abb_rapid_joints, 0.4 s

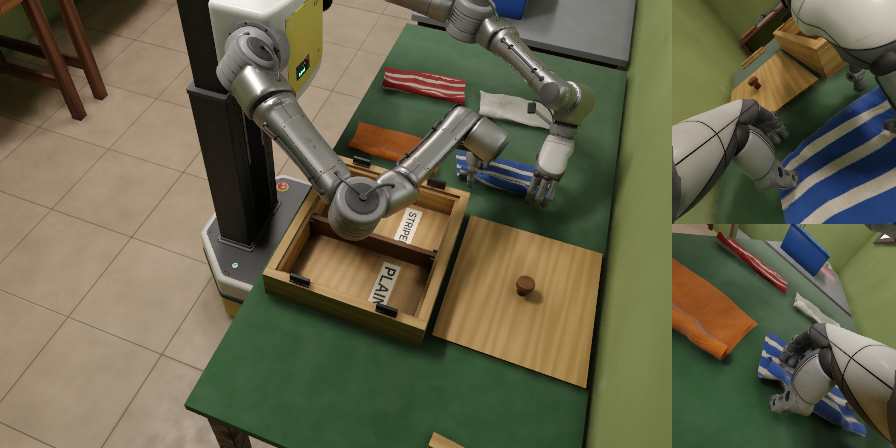R joints 59 43 -59 107 85 -61 -22, 592 -33 25, 0 0 -100, 0 100 0, 56, tips 13 15 134, 25 87 135, 7 87 135, -11 87 131. L joints 78 20 -66 52 106 -63 -52, 750 -40 27, 0 0 -100, 1 100 0, 52, tips 13 -17 134, 25 -85 135, 6 -85 135, -11 -85 131. Torso joints 627. Base. Camera 622 -1118 1064, -22 59 -77, 93 36 1
T_ROB_R: MoveAbsJ [59.0,42.6,-59.1,106.6,85.3,-61.2,-22.1], vmax, fine, tool0;
T_ROB_R: g_MoveTo 55.5;
T_ROB_R: Set_thumb [12.7,15.0,134.2];
T_ROB_R: Set_index [24.7,86.7,135.3];
T_ROB_R: Set_middle [6.7,86.8,135.0];
T_ROB_R: Set_ring [-11.3,87.2,131.2];
T_ROB_L: MoveAbsJ [77.8,19.8,-65.6,52.3,105.9,-62.9,-52.4], vmax, fine, tool0;
T_ROB_L: g_MoveTo 52.0;
T_ROB_L: Set_thumb [13.0,-16.6,133.7];
T_ROB_L: Set_index [25.1,-85.0,135.0];
T_ROB_L: Set_middle [6.3,-84.7,135.0];
T_ROB_L: Set_ring [-11.5,-84.9,131.3];
Set_torso [626.7];
Set_base [0.0,0.0,0.0];

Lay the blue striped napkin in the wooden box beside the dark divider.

T_ROB_R: MoveAbsJ [58.8,42.1,-59.4,106.4,84.5,-60.8,-21.5], vmax, fine, tool0;
T_ROB_R: g_MoveTo 55.8;
T_ROB_R: Set_thumb [12.7,14.8,134.3];
T_ROB_R: Set_index [24.7,86.8,135.3];
T_ROB_R: Set_middle [6.6,86.9,134.9];
T_ROB_R: Set_ring [-11.3,87.4,131.2];
T_ROB_L: MoveAbsJ [77.1,20.4,-65.8,53.5,105.6,-62.5,-52.1], vmax, fine, tool0;
T_ROB_L: Set_thumb [12.9,-16.7,133.8];
T_ROB_L: Set_index [25.3,-85.0,135.6];
T_ROB_L: Set_middle [6.2,-84.6,135.0];
T_ROB_L: Set_ring [-11.4,-84.7,131.3];
Set_base [0.0,-0.1,0.0];
